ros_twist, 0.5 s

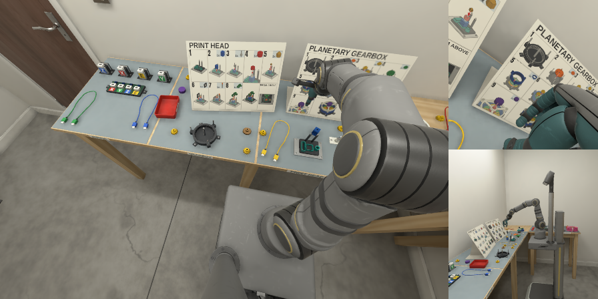R 503 -49 217, -1 0 -100, 93 -36 -1, 10, tips 13 23 104, 13 55 105, 5 37 63. Base. Camera 2 171 686, 46 9 -89, 19 -98 0

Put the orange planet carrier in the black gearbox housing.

twist: {linear: {x: 0.048, y: -0.226, z: -0.058}, angular: {x: 0.01, y: -0.01, z: -0.19}}
gripper: {position: 0.010}
thumb: {thumb_x: 0.000, thumb_y: 0.000, thumb_z: 0.000}
index: {index_x: 0.000, index_y: 0.000, index_z: 0.000}
middle: {middle_x: 0.000, middle_y: 0.000, middle_z: 0.000}
cmd_vel: {linear: {x: 0.000, y: 0.000}, angular: {z: 0.000}}
